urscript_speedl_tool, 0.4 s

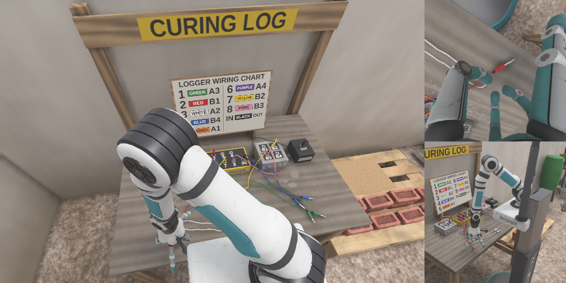R -155 900 238, -1 100 1, -97 -1 23, 26, tips 0 -21 133, 111 -36 131, 12 17 133, -12 16 133, -113 -37 129. Base. Camera 976, 0 76 65, 100 0 0

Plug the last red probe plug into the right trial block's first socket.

speedl(in_tool([0.027, 0.012, 0.127, 0.03, 0.02, -0.02]), a=5)
rq_move(215)
set_thumb([0.000, 0.000, 0.000])
set_index([0.000, 0.000, 0.000])
set_middle([0.000, 0.000, 0.000])
set_ring([0.000, 0.000, 0.000])
set_little([0.000, 0.000, 0.000])
set_base([0.000, 0.000, 0.000])
